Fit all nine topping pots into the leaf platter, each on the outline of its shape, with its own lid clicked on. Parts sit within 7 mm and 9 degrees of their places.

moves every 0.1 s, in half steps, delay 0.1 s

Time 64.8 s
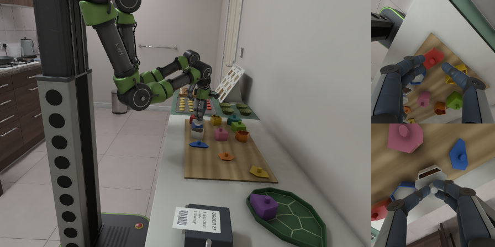C521 R523603541495599489457488410005t500487644i512509646m488509646e455563475 L519595600491599494582511556031t500525646i512477647m488477646e434569565

hold
R498500498
R496500496
hold
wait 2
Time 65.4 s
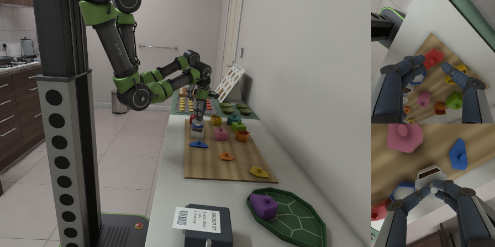C521 R523603540495599489457488410005t500487644i512509646m488509646e454563475 L519595600491599494582511556031t500525646i512477647m488477646e434569565

R498512498500500504500
R498526498500500506500
R500540498500500506500
R500544498
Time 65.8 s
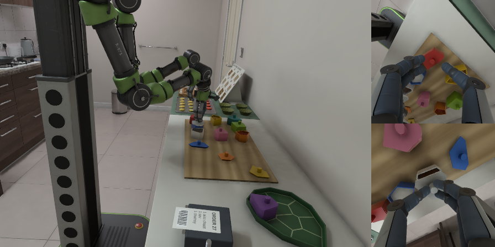C521 R523606540492599489458487410005t500487644i512509646m488509646e455563475 L519595600491599494582511556031t500525646i512477647m488477646e434569565

R498542498
R496538498
R496532498
R498528498
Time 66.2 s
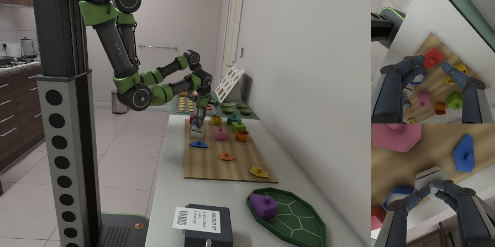C521 R523613540492599489458486410005t500487644i512509646m488509646e454563475 L519595600491599494582511556031t500525646i512477647m488477646e434569565

R498524498
R498522498
hold
hold
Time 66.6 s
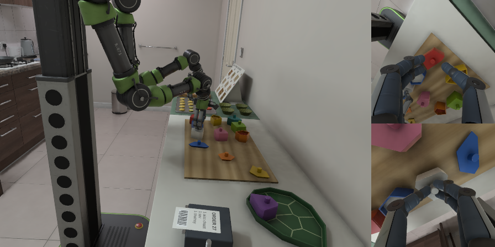C521 R523615541492599489458487410003t500489643i512509646m488510646e454563475 L518595600491599494582511556031t500525646i512477647m488477646e434569565

Rt500505499m500491497
hold
Rm500492498
hold
R498512496t500503499i500497499m500496499 L498496500
R498506496t500500499i500500501m500500499 L498492500
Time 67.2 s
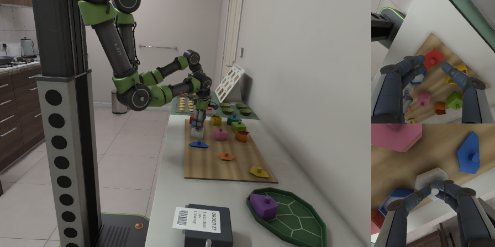C521 R523615541492599489458487410004t500489644i512508646m488510646e454563475 L519595600491599494582511556031t500525646i512477647m488477646e434569565

R498504496t500499500i500502500m500502500 L498486498
Rt500497500i500503500m500503500 L498480496
Rt500496501i500504500m500504501 L490478488
Rt500490501i500512500m500510500 L479482477
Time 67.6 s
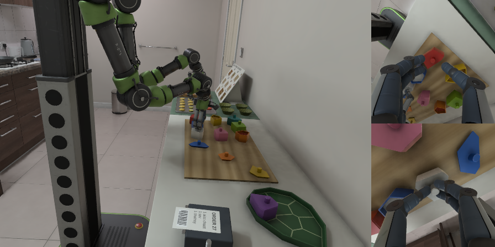C521 R523616541492599489458487410007t500488643i512511645m488513646e454563475 L518593600491599494582511556031t500525646i512477647m488477646e435569565

R496494496t500485502i500515501m500513501 L463488461500498500500
R498482496t500482503i500513501 L450494445500496500500
R498462498500502498500t500483503i500506501m500505501 L442498438
R498438498502504496500i500501500m500501500 L444498440500496500500
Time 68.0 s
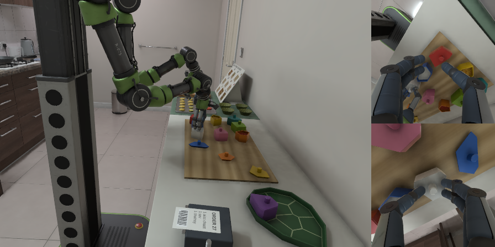C521 R523613540492599489457487410036t500471645i512525647m488524647e454563475 L512591592491599494581511557031t500525646i512477647m488477646e427570562

R498432498502504494500t500502500i500499500 L453498451
R496448498502504494500t500507500 L467498465
R498470498 L481500481
R498486498502502498500 L492500490
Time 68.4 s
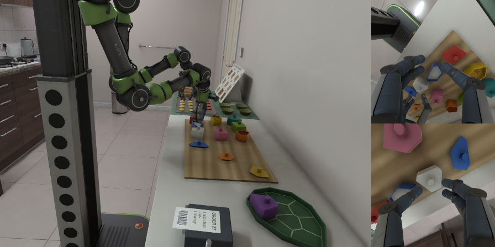C521 R523604540495599490455489411033t500474646i512524646m488524646e454564475 L505591586491599494581510558031t500525646i512477647m488477646e419569561

hold
hold
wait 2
L498498498
B500500502
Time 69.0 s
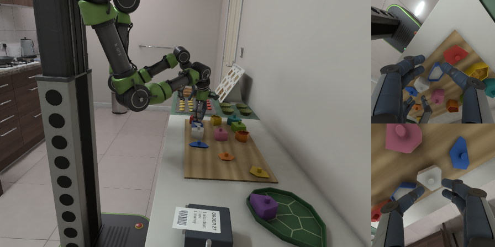C521 R523604540495599491455490411032t500475646i512524646m488524646e453564474 L505591586491599494581511558031t500525646i512477647m488477646e419569561

B499499509
B498499520
B497498530
B496497540
